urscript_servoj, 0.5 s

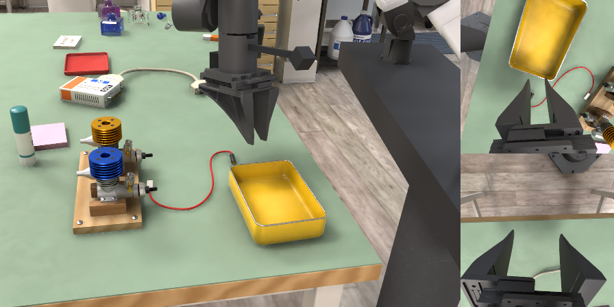R joints 0 27 94 59 87 -3, 397 -295 59, 0 4 -100, -6 100 4, 75. L joints 24 43 63 79 98 -25, 432 178 86, -3 17 -98, 77 63 9, 24. Camera 505 824 435, -5 -86 -51, -100 3 4
servoj([0.0001, 0.4664, 1.6353, 1.0356, 1.5269, -0.0588]) # right
rq_move(0) # right
servoj([0.4273, 0.7569, 1.1011, 1.3864, 1.7159, -0.4408]) # left
rq_move(172) # left

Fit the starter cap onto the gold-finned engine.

servoj([0.5492, 0.8837, 0.9173, 1.4397, 1.7750, -0.6279]) # left
